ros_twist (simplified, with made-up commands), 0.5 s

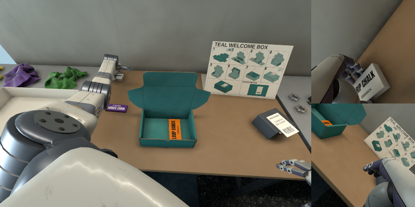R 459 -214 155, 13 17 -98, 58 79 21, 96, tips 15 -12 123, 21 106 124, 4 107 125, -13 107 121, -28 104 102. L 539 760 21, -17 25 -95, -83 -55 0, 50, tips 15 -15 124, 21 -80 125, 4 -81 125, -13 -77 122, -28 -77 110. Base. Head 40 50. Camera 109 50 669, 49 41 -77, 64 -77 0

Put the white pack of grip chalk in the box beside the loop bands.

right_twist: {linear: {x: 0.000, y: 0.000, z: 0.000}, angular: {x: 0.00, y: 0.00, z: 0.00}}
right_gripper: {position: 0.096}
right_thumb: {thumb_x: 0.000, thumb_y: 0.000, thumb_z: 0.000}
right_index: {index_x: 0.000, index_y: 0.000, index_z: 0.000}
right_middle: {middle_x: 0.000, middle_y: 0.000, middle_z: 0.000}
right_ring: {ring_x: 0.000, ring_y: 0.000, ring_z: 0.000}
right_little: {little_x: 0.000, little_y: 0.000, little_z: 0.000}
left_twist: {linear: {x: -0.011, y: -0.013, z: 0.086}, angular: {x: 0.00, y: 0.00, z: -0.04}}
left_gripper: {position: 0.036}
left_thumb: {thumb_x: 0.000, thumb_y: 0.000, thumb_z: 0.000}
left_index: {index_x: 0.000, index_y: 0.000, index_z: 0.000}
left_middle: {middle_x: 0.000, middle_y: 0.000, middle_z: 0.000}
left_ring: {ring_x: 0.000, ring_y: 0.000, ring_z: 0.000}
left_little: {little_x: 0.000, little_y: 0.000, little_z: 0.000}
cmd_vel: {linear: {x: 0.000, y: 0.000}, angular: {z: 0.000}}
head: {pan: 0.00, tilt: 0.00}
